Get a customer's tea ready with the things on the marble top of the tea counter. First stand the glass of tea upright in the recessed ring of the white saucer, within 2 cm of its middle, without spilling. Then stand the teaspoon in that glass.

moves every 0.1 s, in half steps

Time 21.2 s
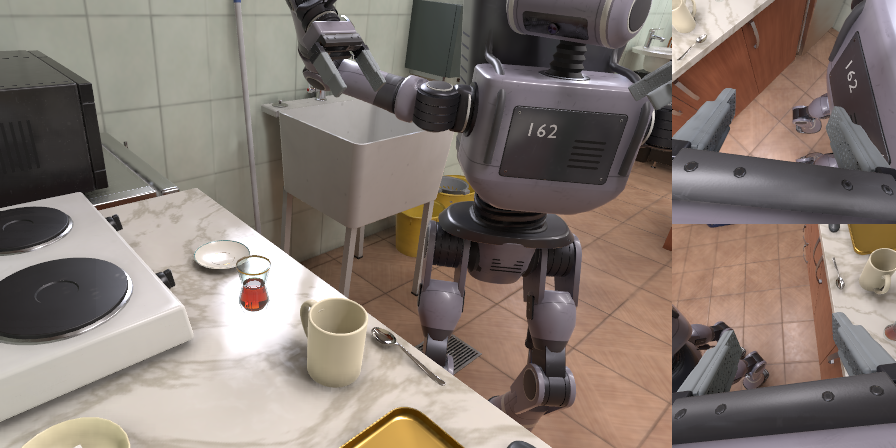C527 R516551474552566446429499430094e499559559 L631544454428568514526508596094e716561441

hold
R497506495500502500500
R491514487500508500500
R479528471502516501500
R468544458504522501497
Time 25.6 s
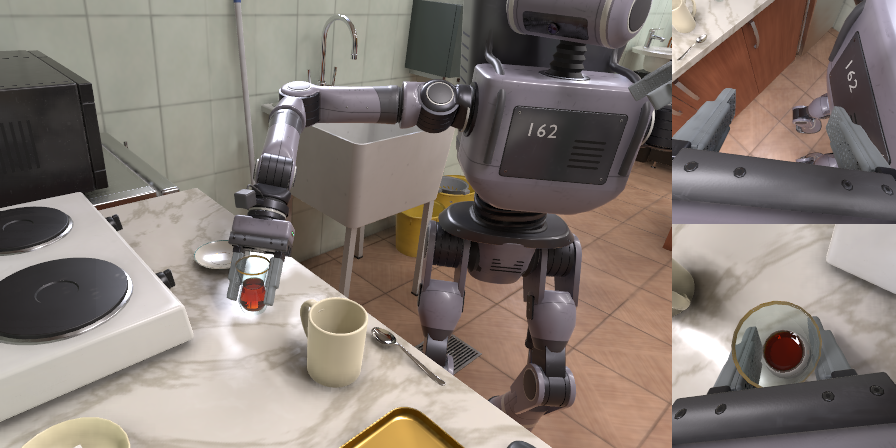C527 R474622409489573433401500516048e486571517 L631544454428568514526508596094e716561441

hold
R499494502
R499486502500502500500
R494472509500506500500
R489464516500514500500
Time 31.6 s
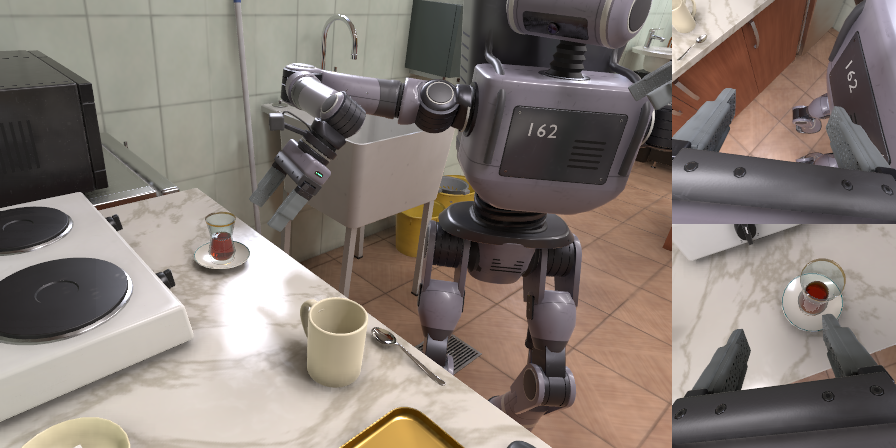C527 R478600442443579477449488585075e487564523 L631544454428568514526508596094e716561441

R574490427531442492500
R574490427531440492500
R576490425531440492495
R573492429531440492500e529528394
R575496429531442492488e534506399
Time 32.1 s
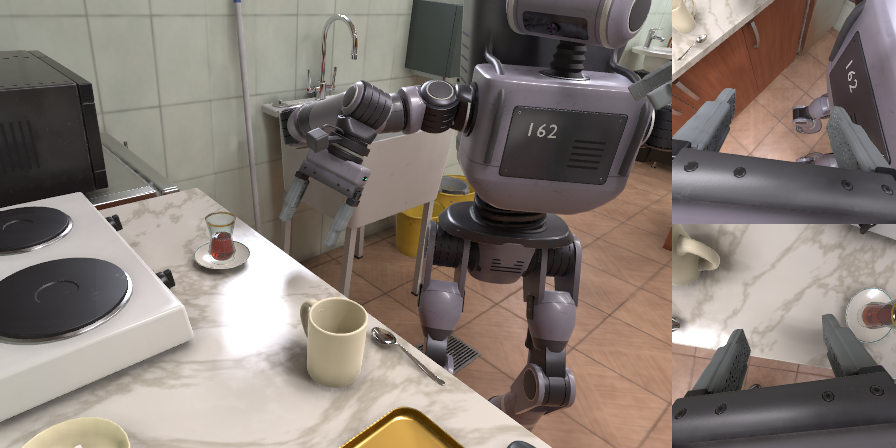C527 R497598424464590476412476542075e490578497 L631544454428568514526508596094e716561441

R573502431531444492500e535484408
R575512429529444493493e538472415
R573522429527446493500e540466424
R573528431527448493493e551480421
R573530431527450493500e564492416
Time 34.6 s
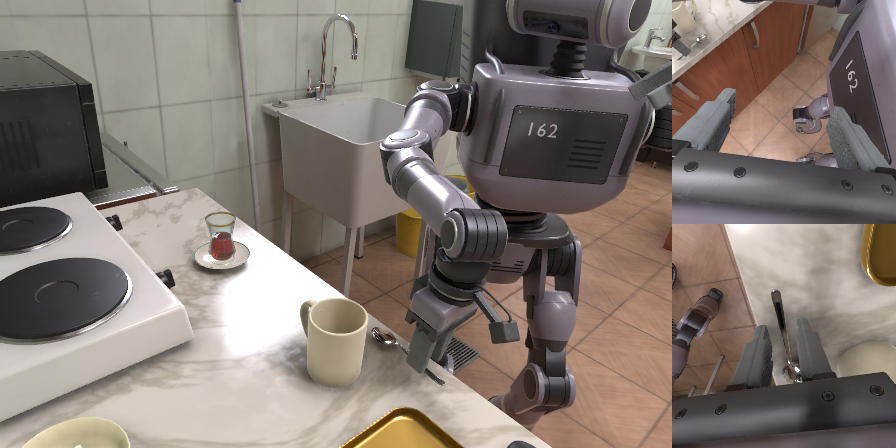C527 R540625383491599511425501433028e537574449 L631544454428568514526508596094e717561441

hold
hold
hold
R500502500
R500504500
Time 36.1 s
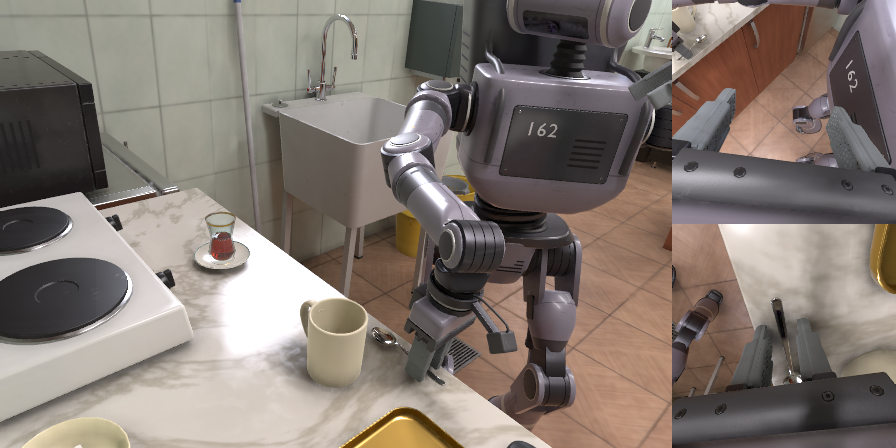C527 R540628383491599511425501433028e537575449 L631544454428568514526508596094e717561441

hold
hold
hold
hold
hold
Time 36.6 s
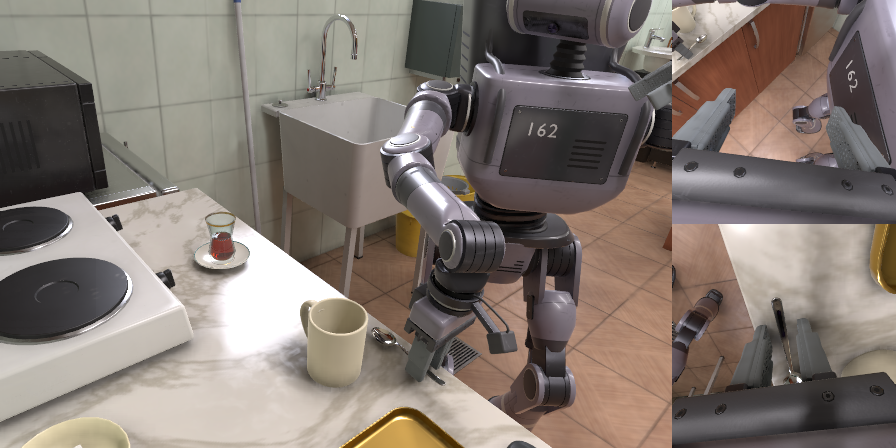C527 R540628383491599511425501433028e537575449 L631544454428568514526508596094e717561441

R500500500500500500472
hold
hold
hold
hold
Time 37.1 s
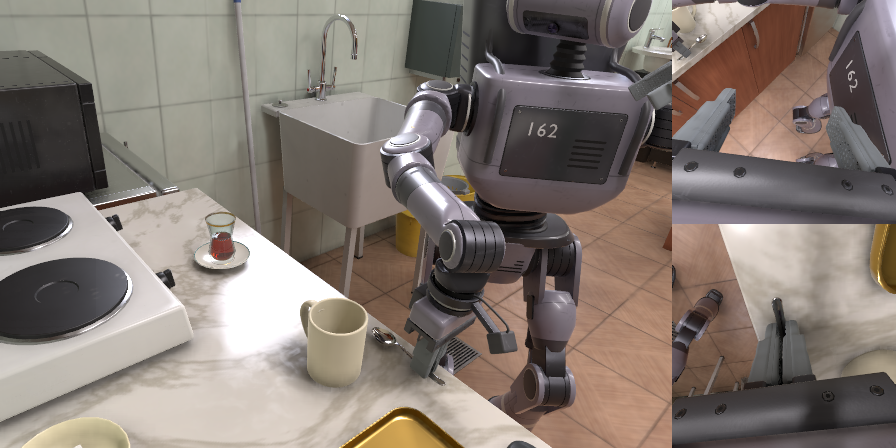C527 R540628383491599511425501433007e537575449 L631544454428568514526508596094e717561441

hold
hold
hold
R498494499
R498484499
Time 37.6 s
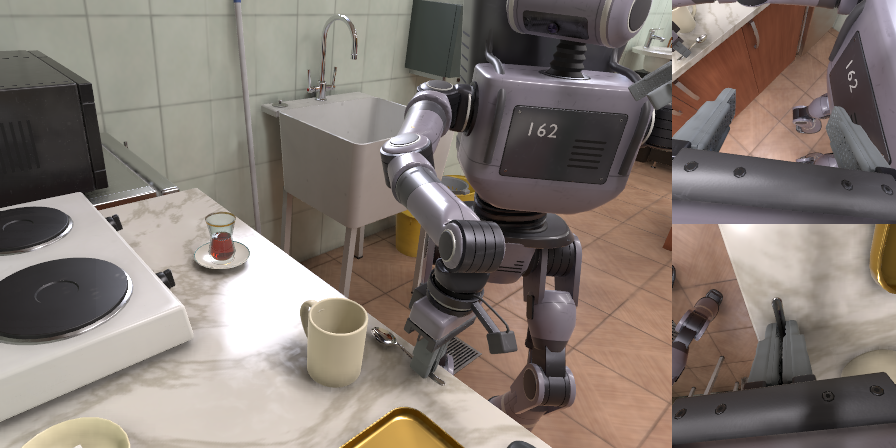C527 R540628383491599511425501433007e537575449 L631544454428568514526508596094e717561441

R495466503496502501500
R490452508493506502500
R480436513489514503500
R472424519484520504500
R462414527478526504500
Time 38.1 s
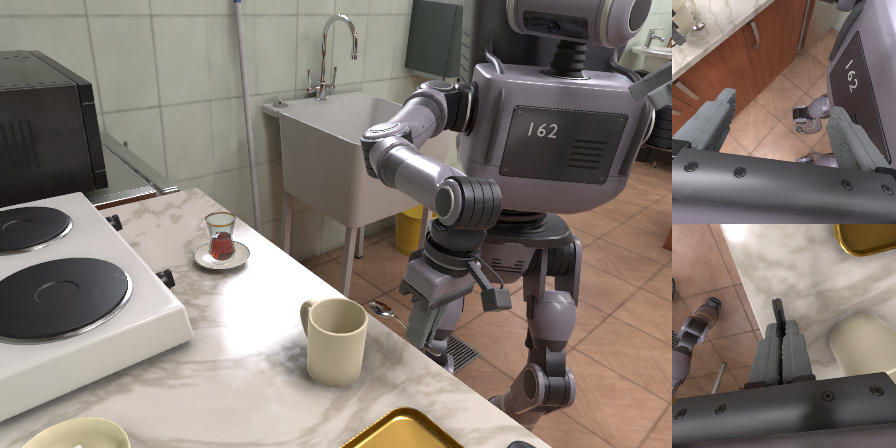C527 R536614386488599504420493440007e527571453 L631544454428568514526508596094e717561441

R452412530474530505500
R442420536471534507500
R437430541469536508500
R427440546466540509500
R422450551464542509500
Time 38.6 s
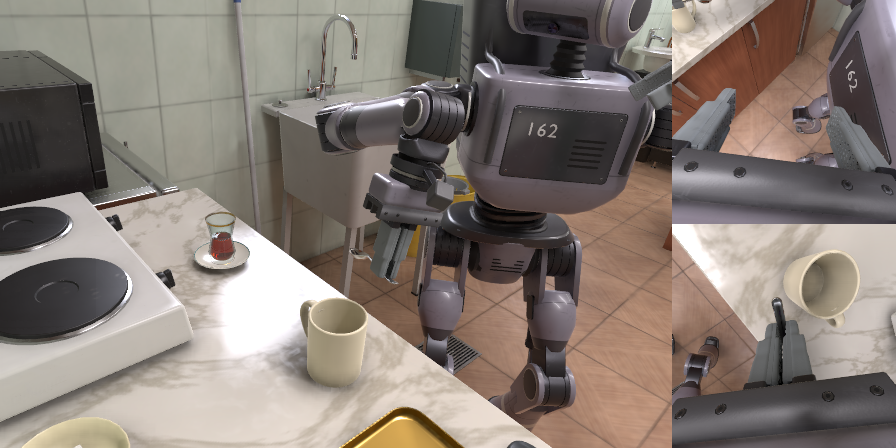C527 R521594396479596482407474472007e507567468 L631544454428568514526508596094e717561441

R417458554464542509500
R412462555464544509500
R409462558462544510500
R411464561462544510500
R411466561462544510500
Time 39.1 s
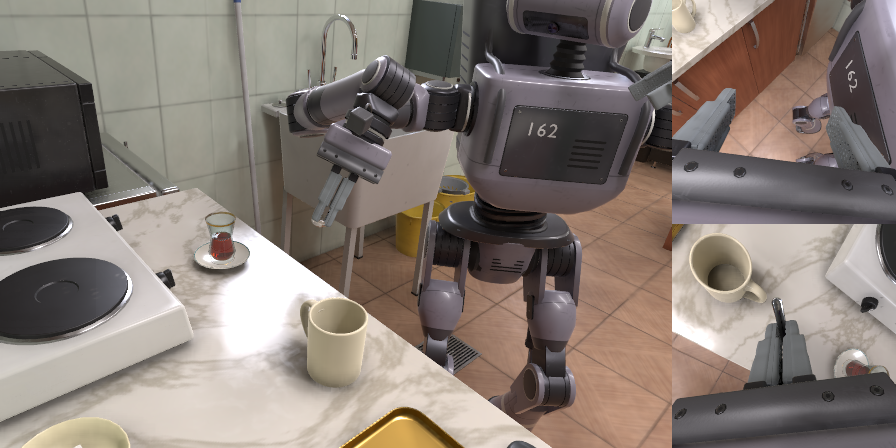C527 R500585409461585464408464515007e492567490 L631544454428568514526508596094e717561441

R409470560462546510500
R408478562462546510500
R407484566459548512500
R407492566459548512500
R405496567458548511500
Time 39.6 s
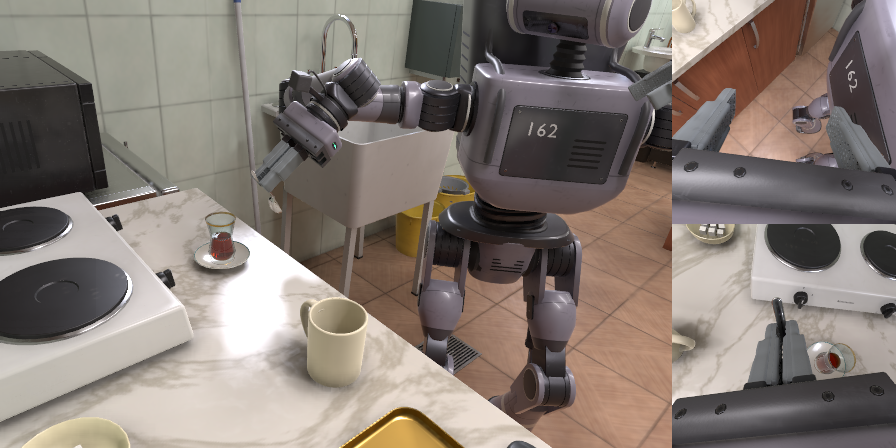C527 R474578427434563459432472567007e486567514 L631544454428568514526508596094e717561441

R407500568458548511500
R409500568459548512500
R421500561464542509500
R434500550471536509500
R453500537478526506500
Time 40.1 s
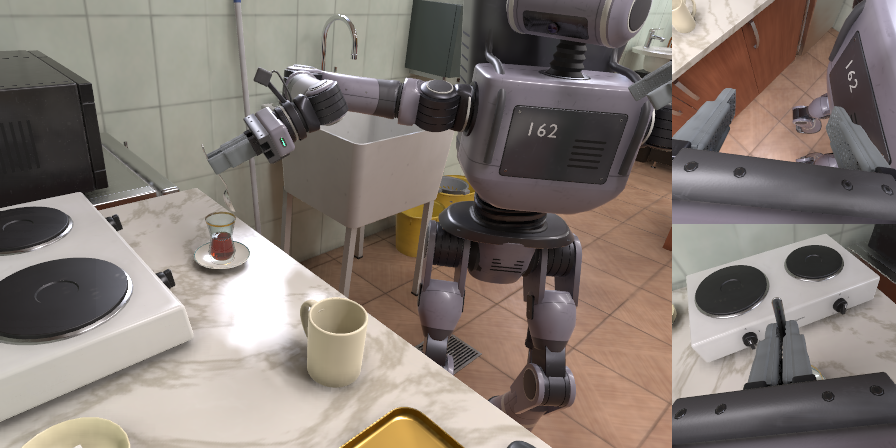C527 R453578444414543471465494594007e487564530 L631544454428568514526508596094e717561441

R471500523486516505500
R487500511494508500500
R497500503
hold
hold
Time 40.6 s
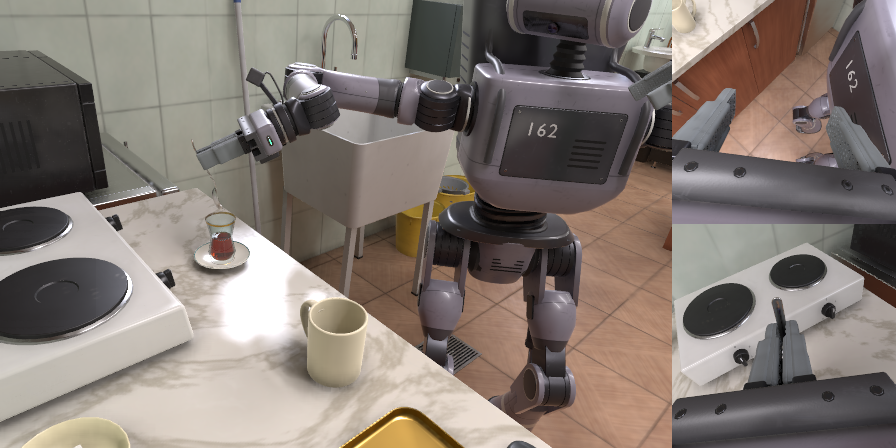C527 R449578447412540475473500596007e487563531 L631544454428568514526508596094e717561441

R502510501
R502522501
R501538502
R501548502
R501552502
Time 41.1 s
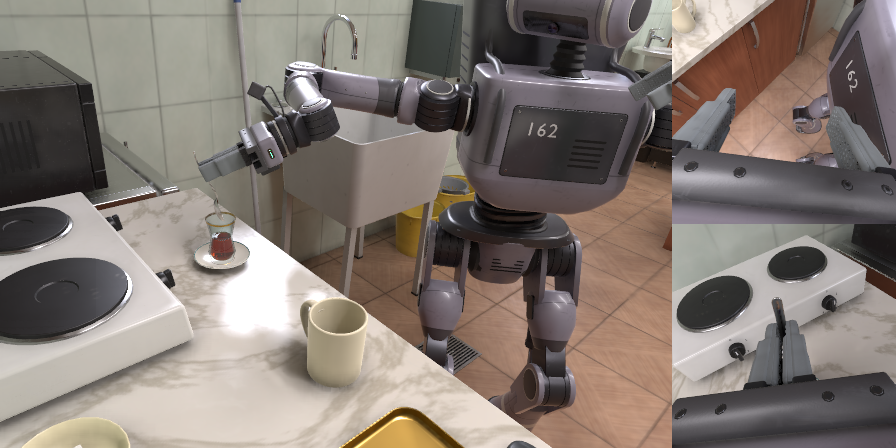C527 R449585447412539475473500596007e488563532 L631544454428568514526508596094e717561441

R502554501
R502554501
R502550501
R504542501
R504534501
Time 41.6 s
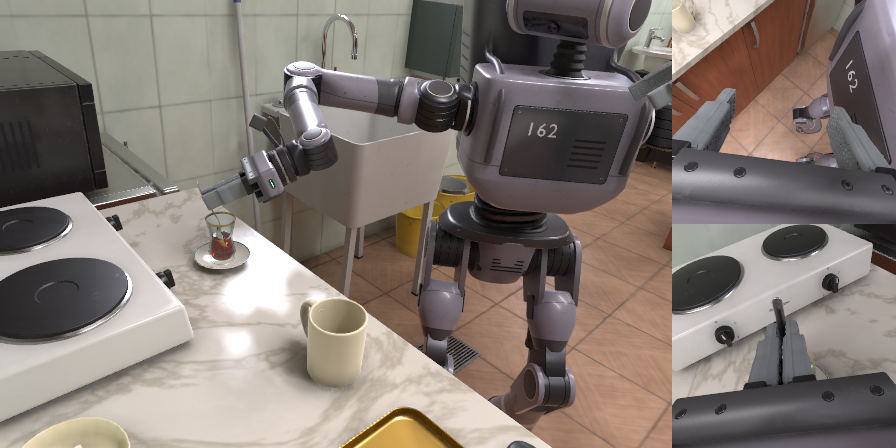C527 R450598447411539475473500596007e487563531 L631544454428568514526508596094e717561441

R506524502
R504514501
R502506501
hold
hold
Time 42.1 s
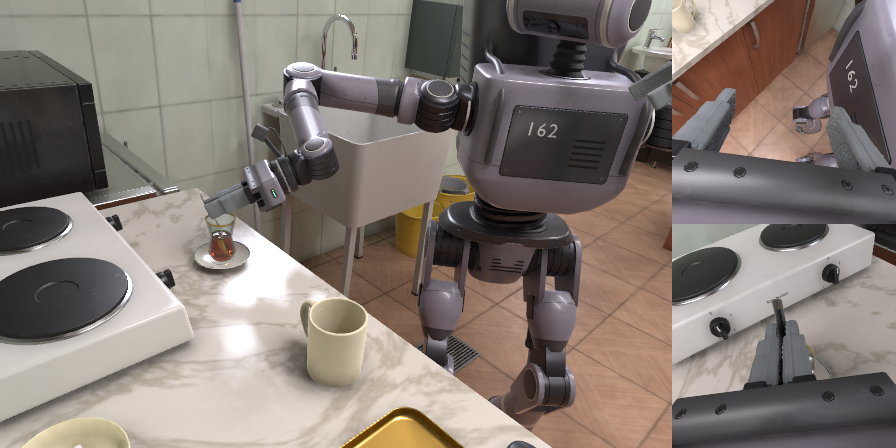C527 R450601447411539475473500596007e487563530 L631544454428568514526508596094e717561441

hold
R500500500500500500517
hold
hold
hold
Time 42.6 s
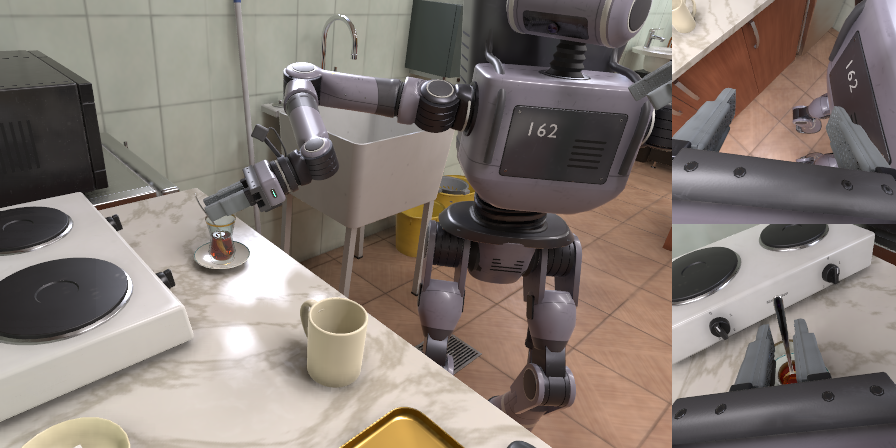C527 R450601447412539475473500596024e487563530 L631544454428568514526508596094e717561441

hold
hold
R504498501
R512496503
R525488507500500500524
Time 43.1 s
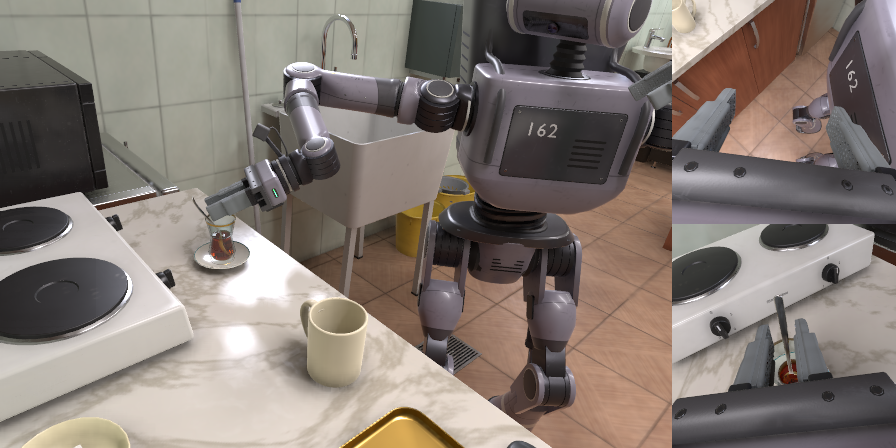C527 R451601448412539475473500596024e487563530 L631544454428568514526508596094e717561441

R542480512
R558474516500500500540
R569468521500500500540e501504504
R575466522500500500540e500508500
R575466522500500500540
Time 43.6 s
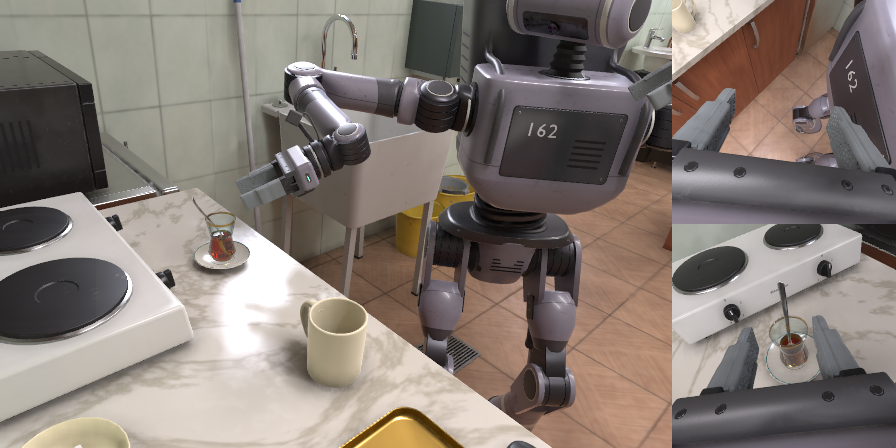C527 R466594452412539475472500596064e488563532 L631544454428568514526508596094e716561441

R564472517500502500530
R544480512
R525488507500500500500
hold
hold
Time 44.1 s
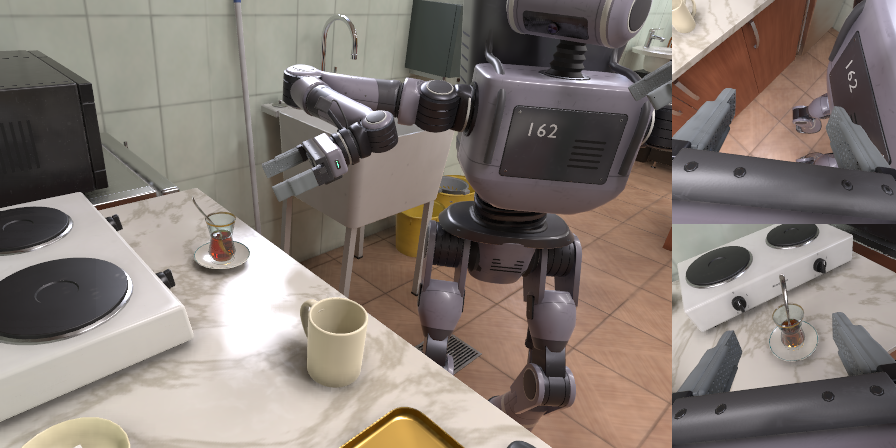C527 R477590455412539475473500596094e487564530 L631544454428568514526508596094e716561441

hold
hold
hold
hold
hold
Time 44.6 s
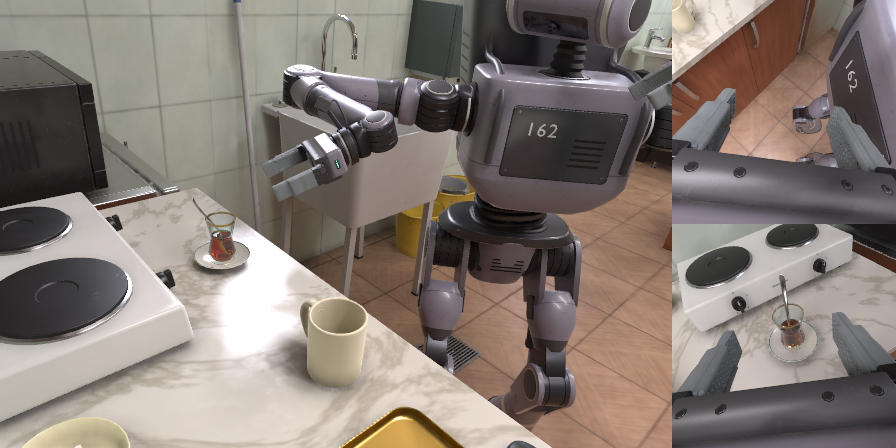C527 R477590455412539475473500596094e487564530 L631544454428568514526508596094e717561441

hold
hold
hold
hold
hold
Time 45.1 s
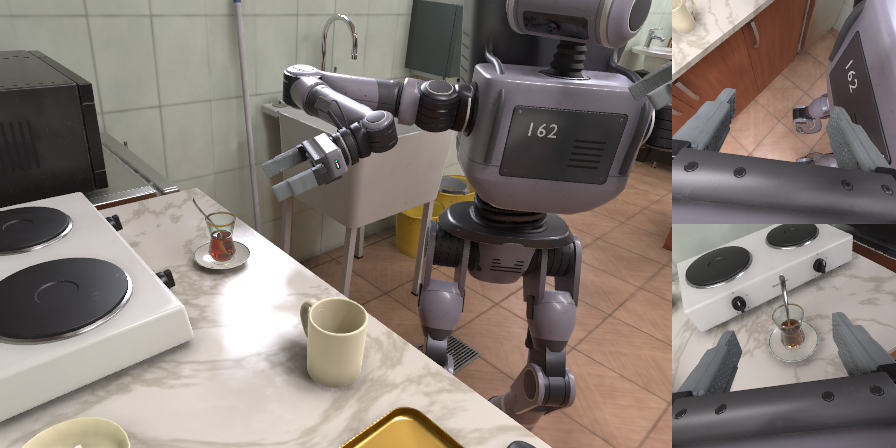C527 R477590455412539475473500596094e487564530 L631544454428568514526508596094e717561441

hold
hold
hold
hold
hold
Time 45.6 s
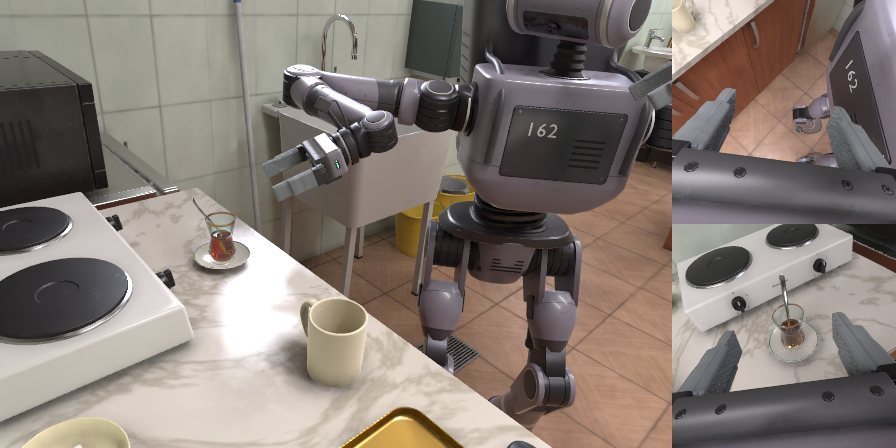C527 R477590455412539475473500596094e487564530 L631544454428568514526508596094e717561441

done
